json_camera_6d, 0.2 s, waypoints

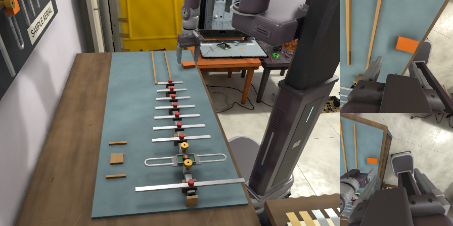R 232 -481 1254, -1 78 63, 85 -32 42, 94. L 85 -255 1264, -1 79 61, 96 -17 24, 75. Base. Camera 667, 2 -78 -63
{"right": {"position": [0.232, -0.481, 1.254], "rotation": [-0.531, -0.537, 0.655, 0.847, -0.323, 0.422], "gripper": 0.094}, "left": {"position": [0.085, -0.255, 1.264], "rotation": [-0.292, -0.585, 0.757, 0.956, -0.167, 0.240], "gripper": 0.075}, "base": [0.000, 0.000, 0.000]}

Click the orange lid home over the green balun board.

{"right": {"position": [0.231, -0.481, 1.254], "rotation": [-0.531, -0.537, 0.655, 0.847, -0.323, 0.422], "gripper": 0.094}, "left": {"position": [0.094, -0.270, 1.303], "rotation": [-0.235, -0.604, 0.762, 0.972, -0.133, 0.195], "gripper": 0.075}, "base": [0.000, 0.000, 0.000]}
